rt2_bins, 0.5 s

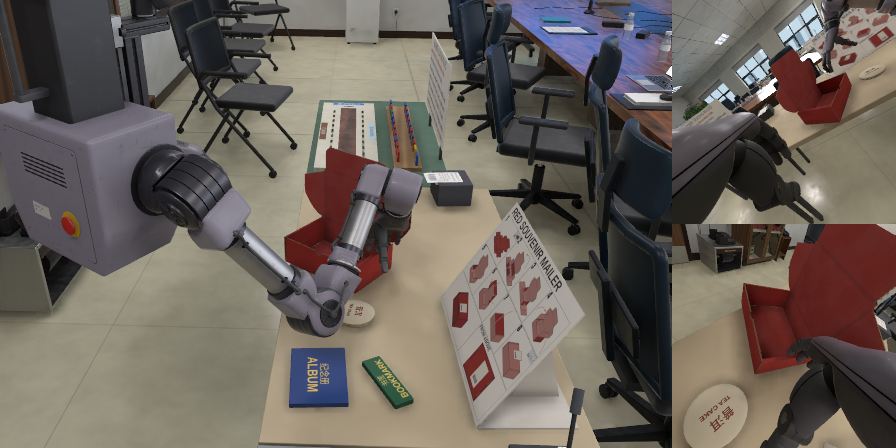R 488 -318 898, -24 -8 -97, 72 66 -23, 96, tips 15 -29 115, 28 122 114, 5 123 115, -18 122 111, -43 116 93. L 462 242 950, 17 -19 -97, -69 68 -26, 32, tips 15 -23 125, 23 -70 125, 5 -70 125, -13 -71 122, -33 -71 109. Base. Camera -587 -957 1664, 72 51 -47, 58 -81 1

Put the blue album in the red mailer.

0 109 114 121 111 133 62 0 128 128 128 128 128 128 128 128 128 128 128 128 128 128 128 128 128 128 128 128 128 169 128 128 128 128 128 128 128 128 128 128 128 128 128 128 128 128 128 128
